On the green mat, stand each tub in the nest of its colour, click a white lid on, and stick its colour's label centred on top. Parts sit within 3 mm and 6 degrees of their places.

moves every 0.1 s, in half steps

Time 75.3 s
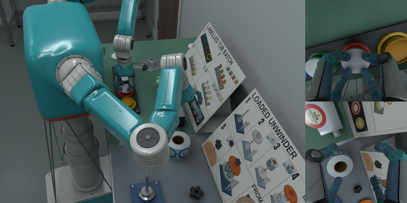C541 R534681449530595506559486421093t500447623i553500623m500553623r447500623e500645377 L473706516500600499564499424033t500524622i522500622m500477622r477500622e475604569

L498518500r498500501
L498522500i503500502m500497502
L498526500r497500502
L498528500502500502500m500498501r498500501
Lt500497499i496500499m500505499r505500499
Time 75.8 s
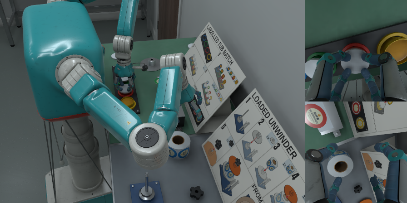C541 R533681449530595506559486421093t500447623i553500623m500553623r447500623e500645377 L473706516501600499565499424033t500523622i523500622m500477622r477500622e475604569

L498530500t500493498i490500497m500511497r511500497
Lt500489496i483500493m500517493r517500493
Lt500486495i481500491m500521491r519500491
L493522507t500491497i489500495m500512495r510500495
R500494500 L488504512t500511506i516500507m500485507r484500507
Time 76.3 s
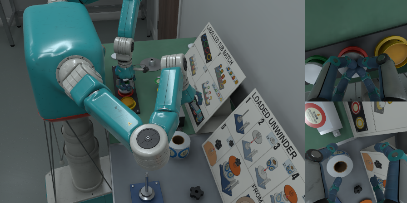C541 R534681449530595506559486421093t500447623i553500623m500553623r447500623e500645377 L474708515502600499564498424005t500511615i507500615m500492615r493500615e476605568

R502492498498500498500 L490484510502500502500t500520509i521500508m500481508r480500508
L497462505497500494500t500532508i527500507m500473507r473500507
L498446502491500487500t500536502i529500502m500471502r472500502
L498442500488500480500i529500500m500471500r472500500
L498448500485500476500t500513499i521500500m500479500r479500500
